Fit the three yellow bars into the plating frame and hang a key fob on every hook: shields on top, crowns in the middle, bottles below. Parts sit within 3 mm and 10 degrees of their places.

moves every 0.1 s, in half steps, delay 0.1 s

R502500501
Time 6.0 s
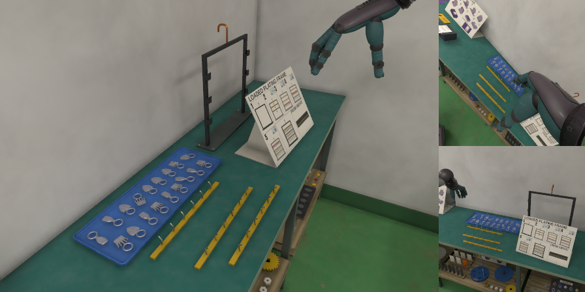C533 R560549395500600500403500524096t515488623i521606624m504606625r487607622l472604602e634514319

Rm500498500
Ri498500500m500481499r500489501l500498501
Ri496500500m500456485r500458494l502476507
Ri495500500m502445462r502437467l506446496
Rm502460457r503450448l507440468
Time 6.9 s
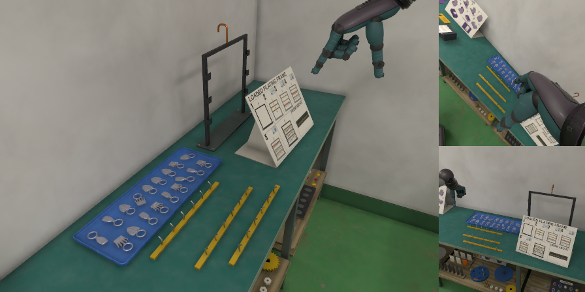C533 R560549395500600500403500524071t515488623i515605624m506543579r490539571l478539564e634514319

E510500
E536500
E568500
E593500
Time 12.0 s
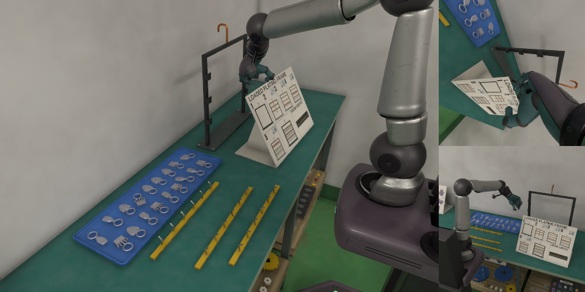C533 R533597497561570538424538552025t516518608i517572607m506543574r490540566l479539560e586516412

R448646495536478457500t501508496i501495499m500500499r500500498l500500499
R458632495533476460500t501513494i501490497m500500497r500500497l500500497
R473612499530474465500t500500499i499503501m500500501r500500501l500500501
R493582509524478473500t500496501m500500502
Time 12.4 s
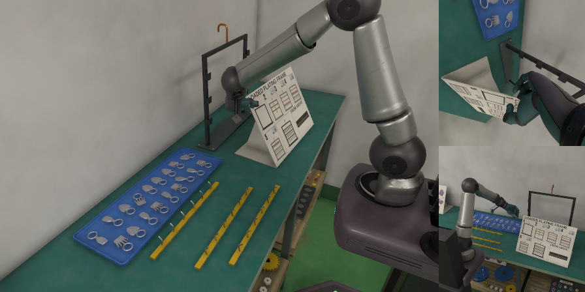C533 R524619497570544556429546553012t517526605i518564605m506543572r490540564l479539558e565525419

R509554515518482481500r500500502l500500502
R513528515r500500501
hold
hold
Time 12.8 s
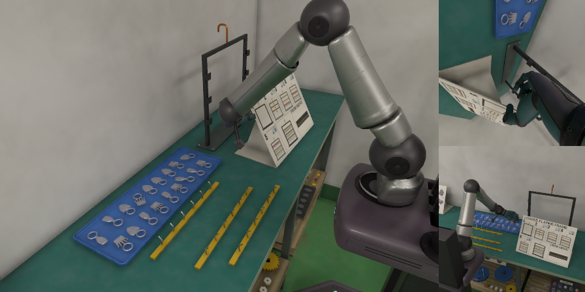C533 R523629499568529567430550551019t517523606i517571608m506543574r490540566l479539559e554531419

hold
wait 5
R503498500
R506498499
hold
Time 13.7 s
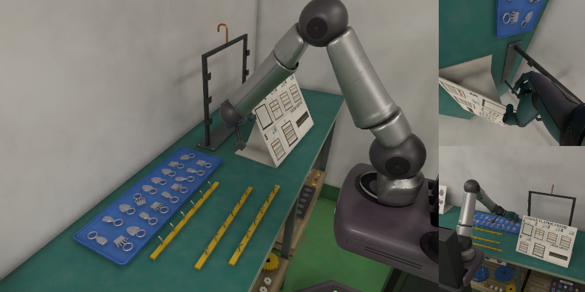C533 R523630500568527568429550550020t517523606i517571608m506543574r490540566l478539559e553531420

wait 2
R502498501
hold
R509498502500498500500
R525498504
R540500513e519490508
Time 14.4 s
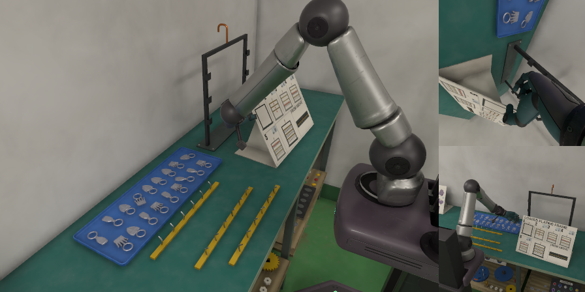C533 R524630500568527568429550550020t517523606i517571608m506543574r490540566l478539559e554531419

R549506528500498500500
R549512538t500502500i500498500
R547516541t500507498i501493498m500500498r500501498l501500499
R537514537t501505500i501495500m500500501r500501500l501500500
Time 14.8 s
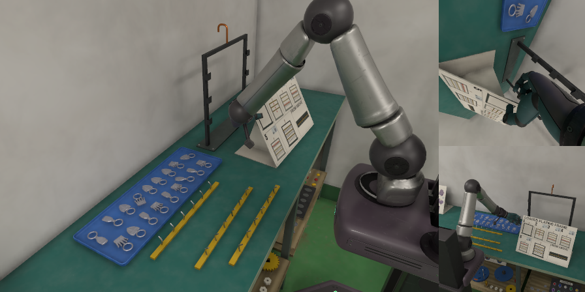C533 R530631504567527569429550549019t517523606i517571608m506543574r490540566l478539559e556530421

R531510529i501496501m500500501
R521506519i500496501m500500501r500500501l500500501
Rt500501500
Rt500502500i500498500
